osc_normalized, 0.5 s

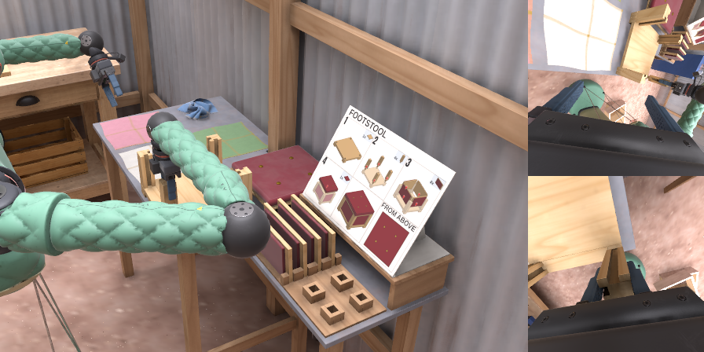R 541 -49 151, 0 0 -100, -5 -100 0, 40. L 550 437 251, 13 -64 -76, -1 -77 64, 110. Base. Camera 69 -1431 1103, 42 74 -53, 87 -49 1

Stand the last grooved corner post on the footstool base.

[0.005, 0.001, -0.029, 0.006, 0.013, 0.000, 0.46, 0.000, 0.000, 0.000, 0.000, 0.000, 0.000, -1.00, 0.000, 0.000, 0.000]
